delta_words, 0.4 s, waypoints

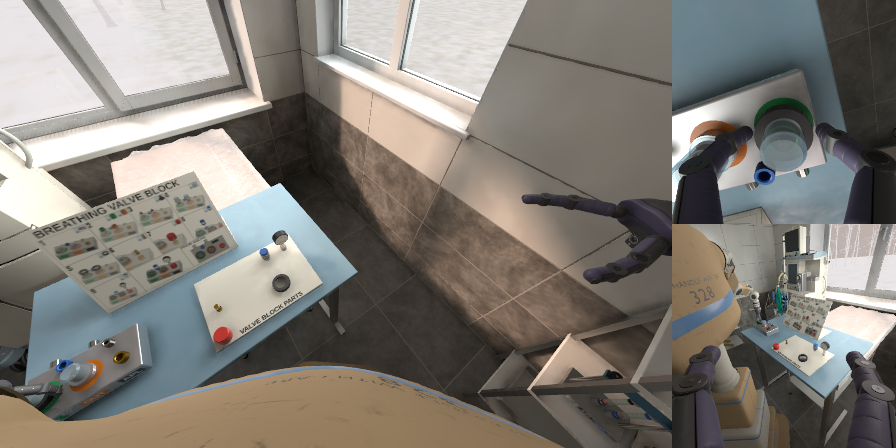R 322 258 192, -98 19 6, 8 12 99, 126, tips 0 -74 146, 0 74 147. L -697 658 5, 0 100 0, -95 0 -32, 65, tips 0 41 146, 0 -40 147. Base. Camera 728, 0 78 62, 100 0 0

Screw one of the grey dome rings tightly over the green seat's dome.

R right 0 tipaway 0 L away 1 ccw 51 open 2t500501500i500499500 B500500500
